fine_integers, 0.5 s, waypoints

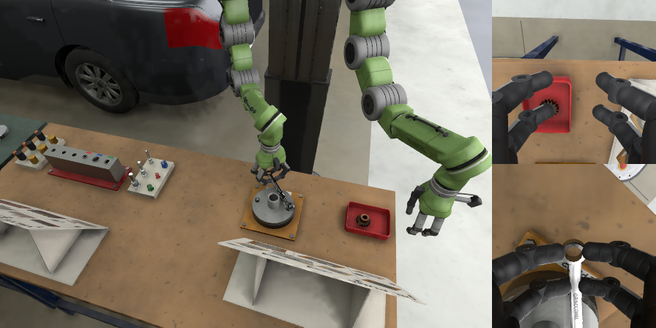R 412 6 44, 2 3 -100, -62 78 1, 13, tips 18 -14 129, 18 15 130, -18 11 130, -18 -11 130. L 535 432 146, 0 0 -100, 100 -1 0, 40, tips 18 28 147, 18 -28 147, -18 -28 147, -18 28 147. Base. Camera 1052 140 885, -61 -21 -76, -28 96 -4
41211,583,4353,-10229,29420,391,1314,1840,-1449,12932,1842,1465,13021,-1842,1139,13027,-1842,-1067,13006,53463,43185,14590,22295,22123,-17,4008,1842,2799,14708,1843,-2809,14652,-1842,-2823,14676,-1842,2780,14683,0,0,0

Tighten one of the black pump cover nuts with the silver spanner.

38288,7199,4353,-1866,31011,310,0,1845,124,11753,1742,-949,11219,-1942,-972,11610,-1942,928,11693,53477,43157,14597,22306,22132,2,4019,1842,2807,14706,1842,-2825,14650,-1842,-2832,14671,-1842,2771,14659,-2,12,1
